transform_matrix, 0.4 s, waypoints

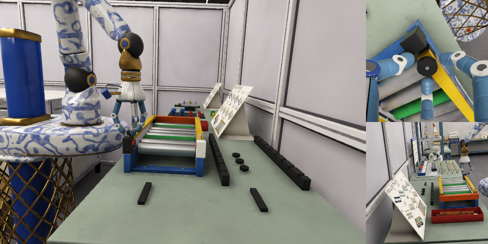R 302 -171 125, 0 1 -100, -45 89 1, 40, tips 0 -28 146, 24 14 147, -24 14 147. Base. Camera 487 -838 286, -3 98 -19, 100 4 4
matrix: -0.894 -0.448 0.001 0.302 -0.448 0.894 0.006 -0.171 -0.003 0.005 -1.000 0.125; gripper: 0.040; thumb: 0.000 -0.028 0.146; index: 0.024 0.014 0.147; middle: -0.024 0.014 0.147
base: 0.000 0.000 0.000

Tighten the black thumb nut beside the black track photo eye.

matrix: -0.458 -0.889 0.001 0.302 -0.889 0.458 0.001 -0.172 -0.002 -0.001 -1.000 0.123; thumb: 0.000 -0.027 0.146; index: 0.023 0.014 0.147
